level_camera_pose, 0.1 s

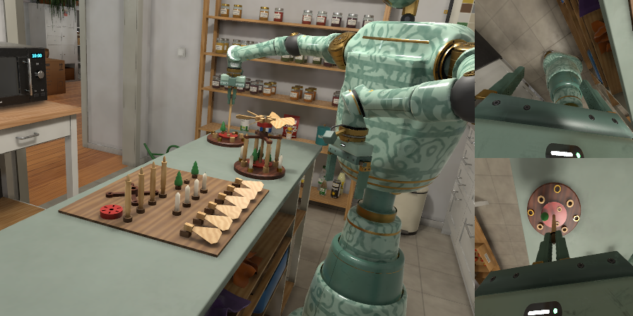R 1 312 1827, 0 100 0, 99 0 -12, 9. L 304 344 937, 1 100 0, -39 0 92, 110. Base. Camera 504, 3 30 95, 100 -10 0
R500578707500600500599500488009 L576586484501600500461500592110 B500500500

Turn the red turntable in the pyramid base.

R500578707500600500599500488007
